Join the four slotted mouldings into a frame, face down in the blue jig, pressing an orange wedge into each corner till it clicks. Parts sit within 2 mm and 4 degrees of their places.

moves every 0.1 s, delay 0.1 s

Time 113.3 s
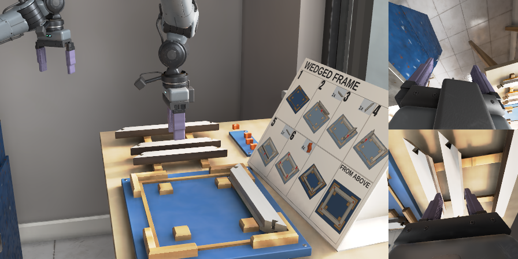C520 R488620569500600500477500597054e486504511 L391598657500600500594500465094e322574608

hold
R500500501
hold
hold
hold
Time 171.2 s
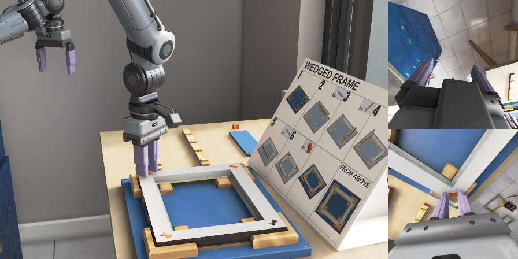C520 R473622515499600500445499416025e457494472 L391598657500600500594500465094e322574608

R505502508
R503505504
R501508502
R500509500e502507501
R500510500
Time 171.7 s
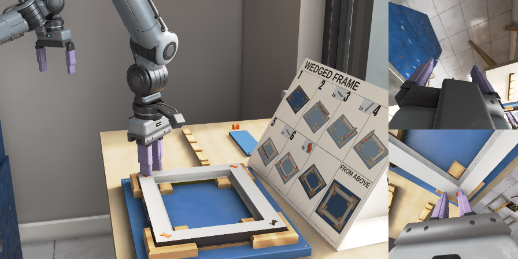C520 R475623519500600502445501416025e460495473 L391598657500600500594500465094e322574608

R500512500
R500512500501500499500
hold
hold
hold
hold
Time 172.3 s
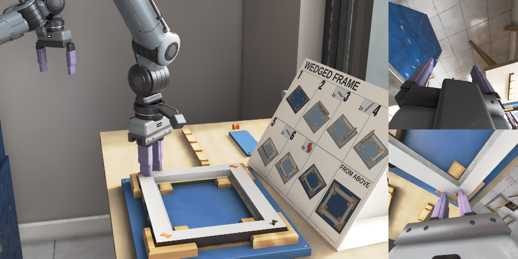C520 R475623519498600501445500416026e460496474 L391598657500600500594500465094e321574608

R500505500501500498507
R501498502
R505492508502501498500
R510488517502502499500
R517492531500505500500e516508514
R524498545500507500500e528514527
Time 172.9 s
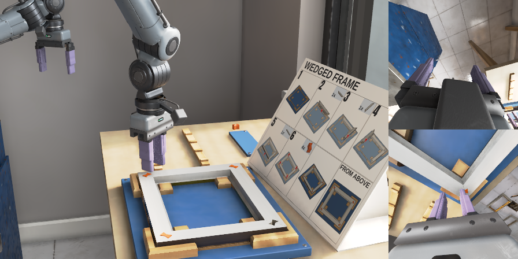C520 R477621522500600502444502417033e460495474 L391598657500600500594500465094e322574608

R528500553500508500500e534516537
R529499554500508500500e535512544
R529500555500508500500e533509547
R528500554499508500500e530508550
R529500554499508500500e526506552
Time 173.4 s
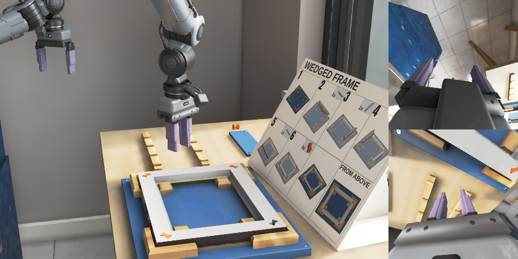C520 R492620550500600502432501426033e478502494 L391598657500600500594500465094e322574608

R529500554500508500500
R529500554500508500500
R529500554500508500500
R529500554500509500500
R528500553500509500500e506502561
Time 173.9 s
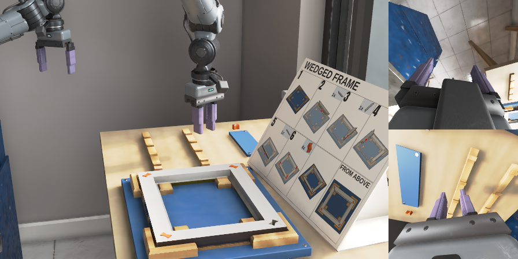C520 R508620579500600501422500438033e489505524 L391598657500600500594500465094e322574608

R528500553499508500500e500504563
R529499554500508499500e495507562
R528500552500508499500e489513562
R527501548500507499500e483518563
R521509539500506500500
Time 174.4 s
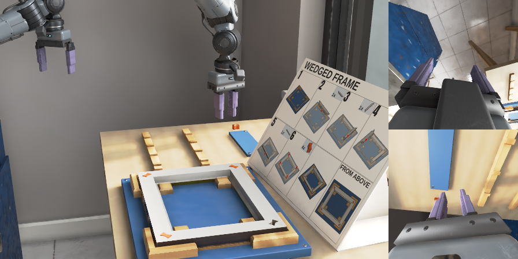C520 R524620609500600500413500451033e488508558 L391598657500600500594500465094e322574608

R515517528500505500500
R508520514
R504517504
R503510498
R502504499
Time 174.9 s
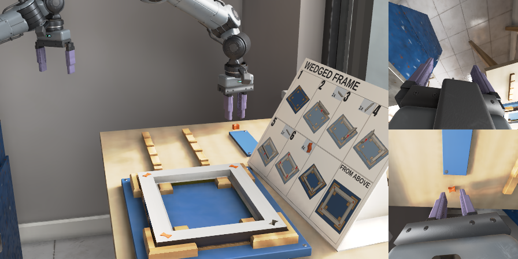C520 R530627622499600500410499457033e475523582 L391598657500600500594500465094e321574608

R502501500500500499500
hold
R500500499
hold
hold
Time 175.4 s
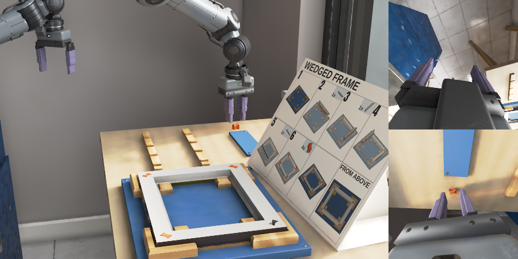C520 R531628622500600500410500457033e475524582 L391598657500600500594500465094e322574608

hold
R500500500501500501500
R501500499503500501500
R501501497507500503500
R501501497511500506500
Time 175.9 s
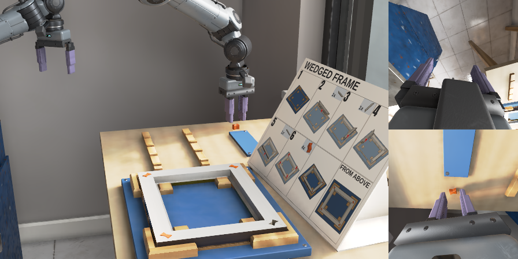C520 R531628622499600504410500457033e476524580 L391598657500600500594500465094e322574608

R502501496513500507500
R502500497514500507500
R502500497515500507500
R502500496515500507500
R502499496515500507500
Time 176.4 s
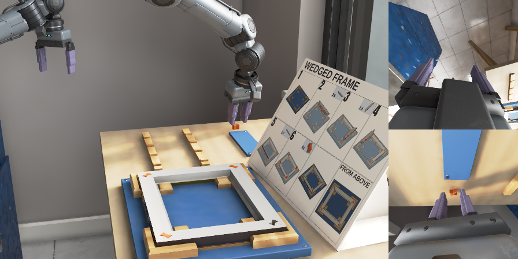C520 R532629620486595528410499457033e483523566 L391598657500600500594500465094e322574608

R502499496515500507500
R502499496514500506500
R502499496513500506500
R501500498510500505500
R500502500506500503500
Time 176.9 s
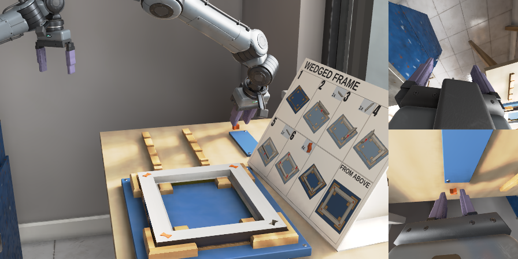C520 R533628617475582551410500457033e483529557 L391598657500600500594500465094e322574608

R498506505
R497510507501500500500e493511508
R497510507
R498509505
R498505503
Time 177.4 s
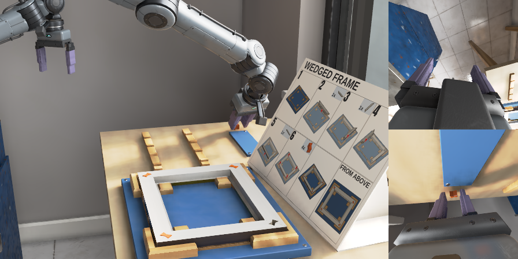C520 R532631620474580554410500457033e480535561 L391598657500600500594500465094e322574608

hold
hold
R501500500
hold
hold
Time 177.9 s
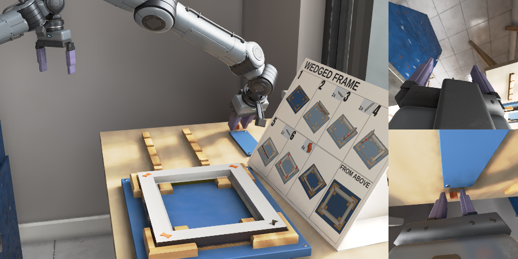C520 R532632620474580554410500457033e478537562 L391598657500600500594500465094e322574608

hold
hold
R500500500500500500467
hold
hold
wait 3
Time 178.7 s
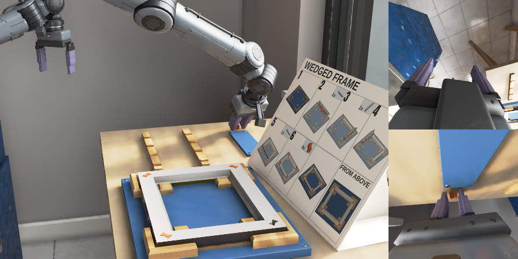C520 R532633621474580554410500457019e478537562 L391598657500600500594500465094e322574608

hold
hold
R500497500
R500491500
R500486500
R500483499499499499500
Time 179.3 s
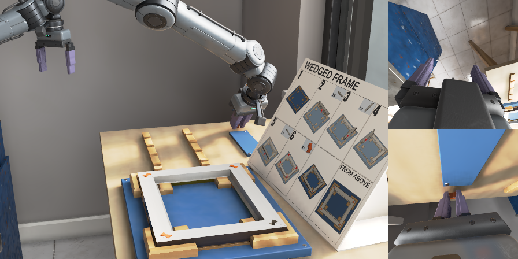C520 R532631621474580555410500457017e480534560 L391598657500600500594500465094e321574608

R498487498497499496500
R495495496494498492500
R491501493490496488500
R489503491487495484500
R488502490485494481500
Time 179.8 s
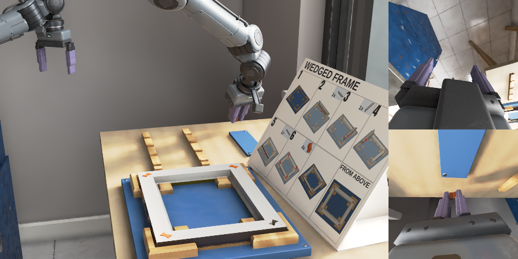C520 R530626619482587546412507454017e487522550 L391598657500600500594500465094e322574608

R488502489483493481500
R488502489482493481500
R488501489482493481500
R488501489482493482500
R488501489481493483500
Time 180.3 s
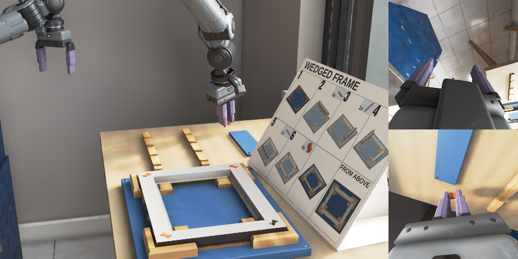C520 R523627613512598517424520439017e489514547 L391598657500600500594500465094e322574608

R488500489480493483500
R488499490480493484500
R487499490479493484500
R487499490478494484500
R488498490479495486500e480514547
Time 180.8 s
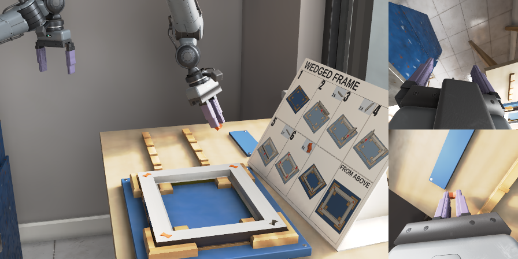C520 R516627607542590485439515422017e486516561 L391598657500600500594500465094e322574608

R488498491481496488500
R491499493484497490500
R494503495489498493500
R496507497494499496500
R498512499
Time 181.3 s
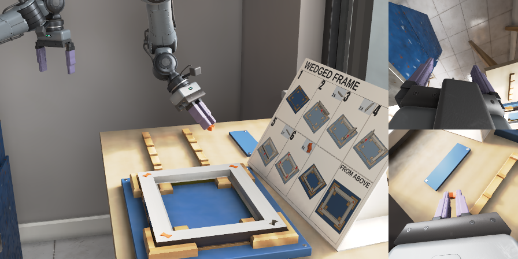C520 R511626603560571464448501415017e476523580 L391598657500600500594500465094e322574608

R500514500
R500512500
R500509500
R500504500
hold
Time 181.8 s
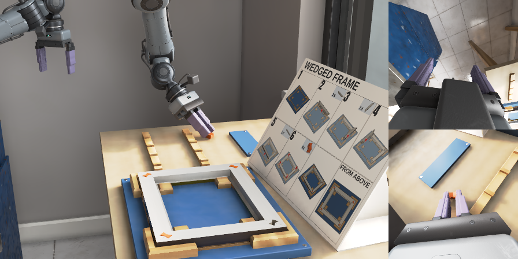C520 R511632602562569462448500415017e473528583 L391598657500600500594500465094e322574608

hold
hold
hold
R500501500500500500515
hold
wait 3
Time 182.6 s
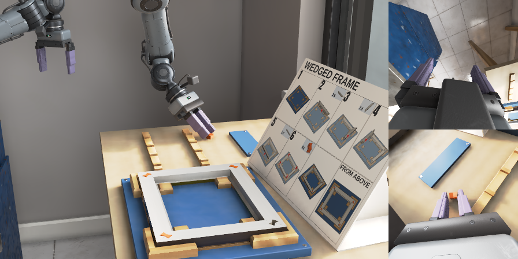C520 R511632603562569462448500415032e472528583 L391598657500600500594500465094e322574608

hold
R498497501
R494493503
R493492505501500502500
R495493504503500505500
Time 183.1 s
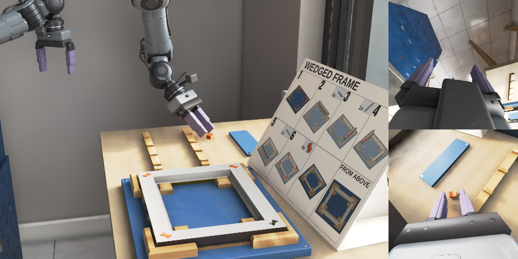C520 R509631603561570463448500414032e473528583 L391598657500600500594500465094e322574608

R498496501505500508500
R501499499508500512500
R503500498509500516500
R504500498510500517500
R503501498510500517500
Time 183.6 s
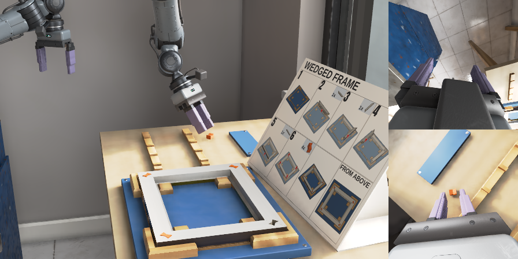C520 R509629603545585472448500415032e481520572 L391598657500600500594500465094e322574608

R503500498510500517500
R503500499511500517500
R503499499511500517500
R502499498510500516500
R502499498509500515500
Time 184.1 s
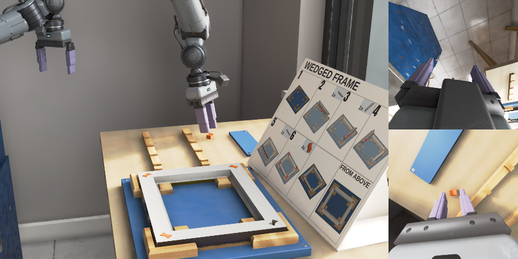C520 R510629603516598491448500415032e488515554 L391598657500600500594500465094e322574608

R502499499507500512500
R501499499504500508500
R500500500502500504500
hold
hold
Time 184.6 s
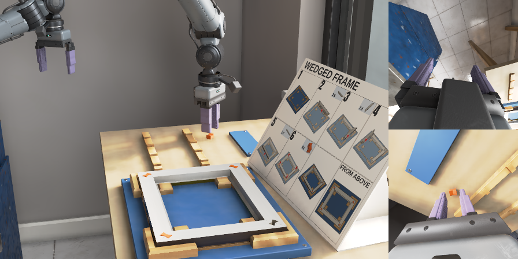C520 R511629602500600500448500414032e489514548 L391598657500600500594500465094e322574608

hold
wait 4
R501500500501500501500
R501500500502500503500
R502500498504500507500
R502500498506500510500
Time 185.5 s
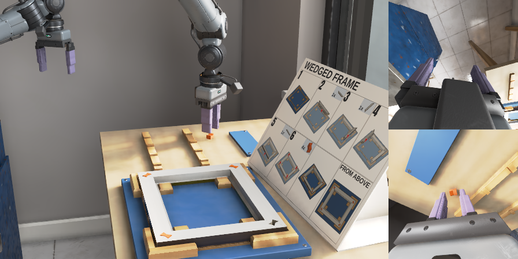C520 R511629602496600502448500414032e489514547 L391598657500600500594500465094e322574608

R503500498508500512500
R503500498508500514500
R503500499508500514500
R502500500508500513500
R502499498508500513500
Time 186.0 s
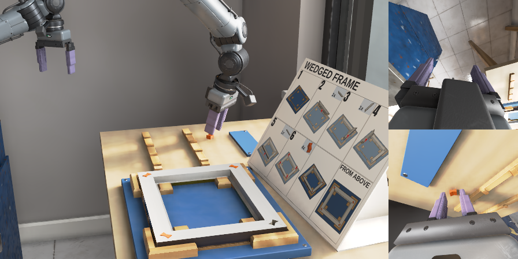C520 R513629601473595516448500414032e489517546 L391598657500600500594500465094e322574608

R503499498509500514500
R504499498509500514500e494513517
R503499498507500512500e493515519
R501499500505500509500
R499502501504500506500
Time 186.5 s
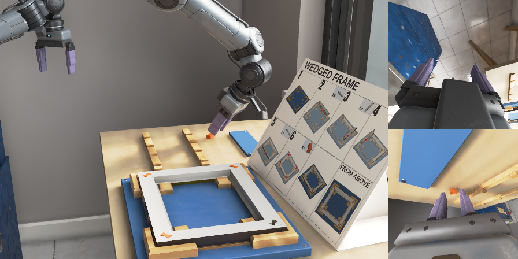C520 R515628600451582529448500414032e486523554 L391598657500600500594500465094e322574608

R496506502
R494510503
R493510504
R495508504
R497505501
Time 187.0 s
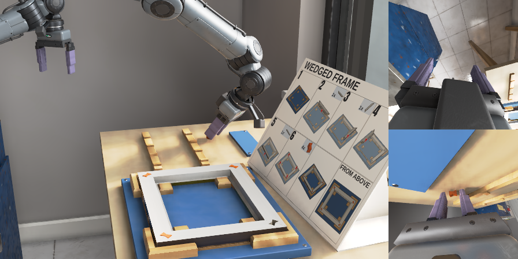C520 R512632602448580531448500414032e483529557 L391598657500600500594500465094e322574608

hold
hold
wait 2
R500500501500500500468
hold
hold
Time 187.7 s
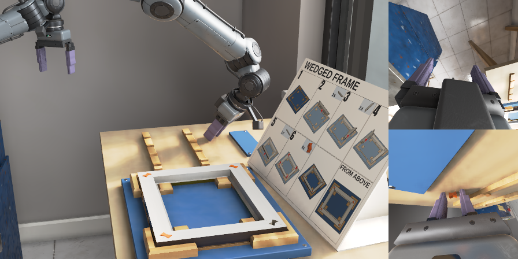C520 R511633602448580531448500414032e483529557 L391598657500600500594500465094e322574608

hold
hold
hold
R500496500
R500491500
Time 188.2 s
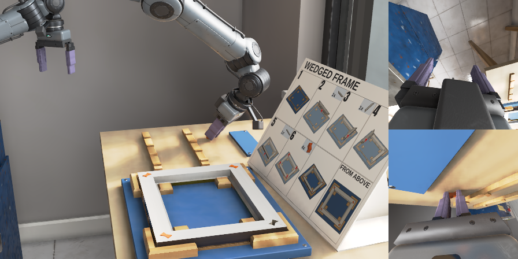C520 R511633602448580531448500414017e483530557 L391598657500600500594500465094e322574608

R501489500499500498500
R500492499497500496500
R499496500495500493500
R499500500492500488500
R499501500490500483500
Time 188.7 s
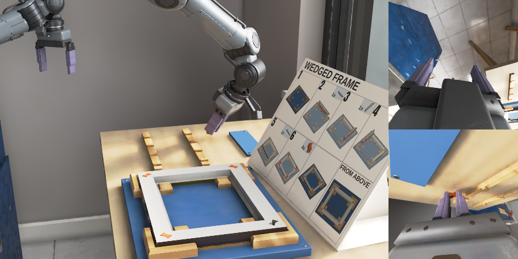C520 R511629602456586527448500414017e486523552 L391598657500600500594500465094e322574608

R499502500489500481500
R500502501488500480500
R500501501487500479500
R500501500487500479500
R500501500488500479500
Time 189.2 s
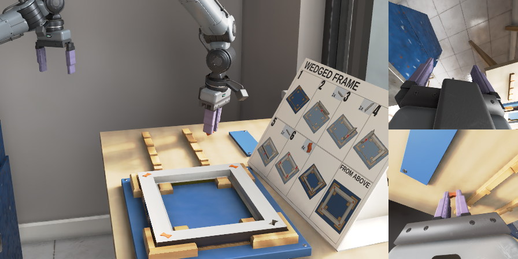C520 R511630602491599506448500414017e489516546 L391598657500600500594500465094e322574608

R500500500488499479500
R500499501487500479500
R500499501487500479500e493504532
R499499500487500479500
R500498500487500479500
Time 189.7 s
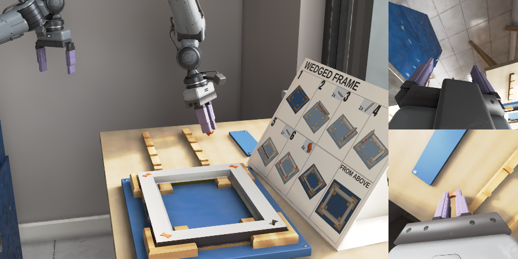C520 R511629602529594483449500414017e487517556 L391598657500600500594500465094e322574608

R499498500487500479500
R498497501489500481500
R498497500490500484500
R500500500493500488500
R500505500496500493500
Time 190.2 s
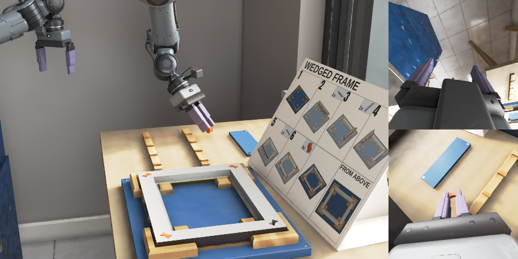C520 R510628603558573465449500414017e478524576 L391598657500600500594500465094e321574608

R500509499498500496500
R500510500
R499508500
R500504500
hold
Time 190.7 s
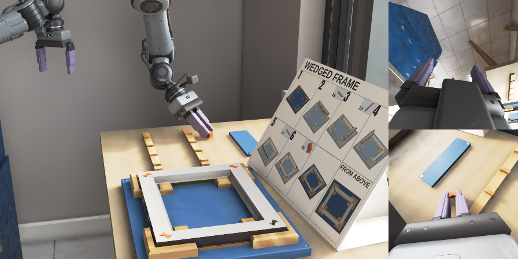C520 R510632603562569464449500414017e473529581 L391598657500600500594500465094e321574608

hold
hold
hold
R500500500500501500515
hold
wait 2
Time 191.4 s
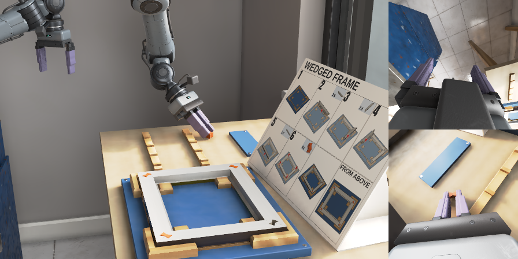C520 R510632603562569463448501414017e473529581 L391598657500600500594500465094e322574608

hold
hold
R498497501
R494493504e500494505
R493492505501500502500e502489504
R495493504502500505500e507486497
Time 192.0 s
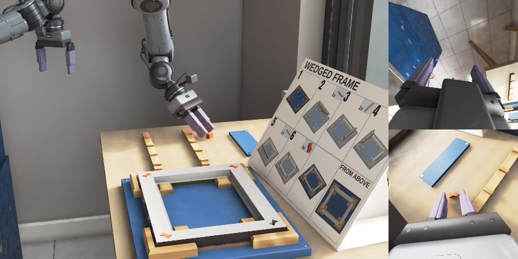C520 R510631603562569463448501414032e473528582 L391598657500600500594500465094e322574608

R499495500504500508500e514483486
R502498498507500512500e520482475
R503500498509500515500
R503500498510500517500
R503500498510500517500
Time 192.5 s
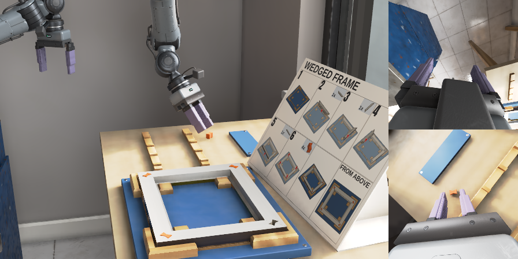C520 R508629604551581470448500414032e481520573 L391598657500600500594500465094e322574608

R504499498510500517500
R503499498511500517500
R503499498511500517500
R503499498510500517500
R503498499509500515500
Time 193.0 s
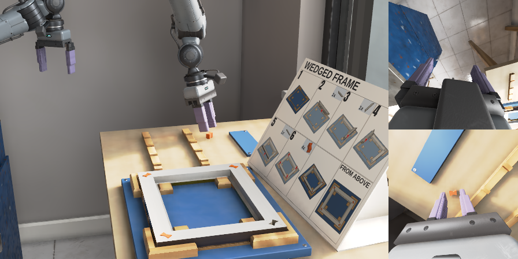C520 R510628603519598489448500414032e488514554 L391598657500600500594500465094e322574608

R502498499507500512500
R501499499504500508500
R500500500502500504500
R500500500501500501500
R500500500
